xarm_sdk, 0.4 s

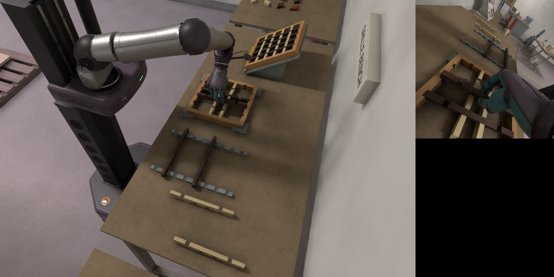R 435 241 844, 11 -5 -99, -1 -100 5, 7, tips 15 34 124, 23 56 125, 6 56 125, -10 40 63, -21 38 55. Base. Camera 680 -572 1697, -21 56 -80, 93 36 0
arm.set_servo_cartesian([434.7, 241.1, 843.8, 177.3, -6.1, -0.5])
arm.set_gripper_position(61)
arm.move_thumb(15.1, 33.9, 123.9)
arm.move_index(23.2, 55.7, 125.5)
arm.move_middle(6.4, 56.0, 124.6)
arm.move_ring(-9.9, 39.6, 62.7)
arm.move_little(-20.5, 37.8, 54.9)
base.move(0.0, 0.0, 0.0)

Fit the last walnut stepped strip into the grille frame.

arm.set_servo_cartesian([436.1, 241.3, 832.8, 177.0, -2.6, -0.5])
arm.set_gripper_position(0)
arm.move_thumb(16.7, 50.5, 118.3)
arm.move_index(21.6, 47.0, 122.3)
arm.move_middle(6.1, 49.0, 121.7)
arm.move_ring(-10.0, 40.2, 63.3)
arm.move_little(-19.9, 37.8, 54.6)
